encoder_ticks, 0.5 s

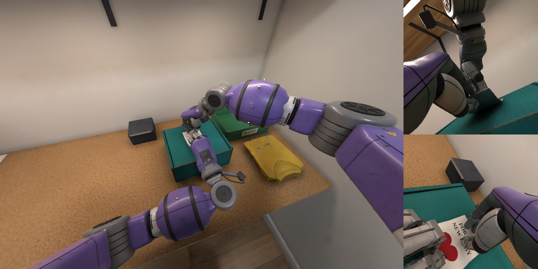R joints 103 22 -88 80 78 -49 2, 577 44 134, 0 1 -100, 54 84 1, 14, tips 15 32 124, 21 61 126, 4 61 125, -13 62 122. L joints 50 9 -70 99 -71 -96 85, 509 14 150, 81 30 -50, -43 -27 -86, 0, tips 15 -38 123, 21 -49 125, 4 -52 124, -13 -47 122. Torso joints 434. Base. Head 0 46. Camera 166 0 538, 70 0 -72, 0 -100 0
3223,2298,1052,2959,2939,1496,2067,14,15,32,124,21,61,126,4,61,125,-13,62,122,2620,2147,1247,3180,1236,959,3018,0,15,-38,123,21,-49,125,4,-52,124,-13,-47,122,434,0,0,2048,2048,2570

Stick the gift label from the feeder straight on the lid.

3219,2295,1049,2954,2934,1497,2065,13,15,32,124,21,61,126,4,61,125,-13,62,122,2620,2146,1248,3179,1236,959,3018,0,16,-44,121,20,-44,122,4,-50,123,-13,-47,122,434,0,0,2048,2048,2572
